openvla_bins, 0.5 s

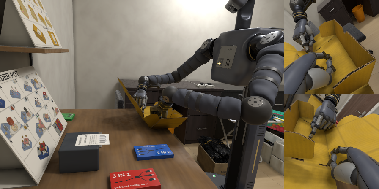R -4 100 1106, -9 99 -6, -12 -7 -99, 0, tips 33 78 95, 30 110 121, 5 40 64, -10 37 59, -22 38 55. L 90 151 942, -8 95 31, 28 32 -91, 0, tips 32 -78 95, 29 -111 121, 5 -40 64, -10 -37 59, -22 -38 55. Base. Camera 1133, 5 -97 -22

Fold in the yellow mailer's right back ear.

128 129 127 128 128 128 1 128 128 128 128 128 128 128 128 128 128 128 128 128 128 128 128 128 128 128 128 128 0 128 128 128 129 128 129 128 128 128 128 128 128 128 128 128 128 128 128
